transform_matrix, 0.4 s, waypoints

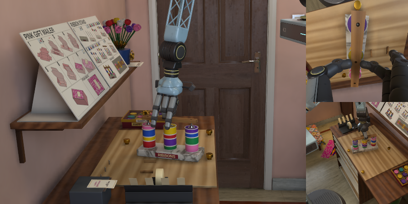R 678 26 176, 9 -1 -100, 41 91 3, 20, tips 0 -25 159, 30 99 175, 0 18 160, -30 95 176. Camera 799 1702 680, -3 -97 -25, -100 5 -4
matrix: -0.908 0.409 0.092 0.678 0.410 0.912 -0.014 0.026 -0.089 0.025 -0.996 0.176; gripper: 0.020; thumb: 0.000 -0.025 0.159; index: 0.030 0.099 0.175; middle: 0.000 0.018 0.160; ring: -0.030 0.095 0.176

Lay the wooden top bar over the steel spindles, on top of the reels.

matrix: -0.908 0.409 0.092 0.679 0.410 0.912 -0.014 0.026 -0.090 0.025 -0.996 0.171; gripper: 0.005; thumb: 0.000 -0.016 0.154; middle: 0.000 0.004 0.152
